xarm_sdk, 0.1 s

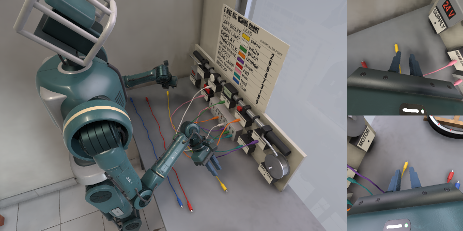R 434 -267 99, 36 -54 -76, -83 -56 1, 23. L 458 325 104, 36 47 -80, 79 -62 -1, 23. Base. Camera 90 -679 908, 26 67 -70, 93 -36 0
right.set_servo_cartesian([434.2, -267.5, 98.8, 179.4, -40.6, -55.8])
right.set_gripper_position(180)
left.set_servo_cartesian([458.3, 325.1, 103.8, -179.6, -36.5, 51.7])
left.set_gripper_position(180)
base.move(0.0, 0.0, 0.0)

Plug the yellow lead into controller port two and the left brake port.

right.set_servo_cartesian([453.8, -275.4, 86.9, 179.5, -39.8, -64.7])
left.set_servo_cartesian([456.2, 336.0, 83.4, -179.1, -35.9, 58.7])
base.move(-0.1, 0.0, 0.0)
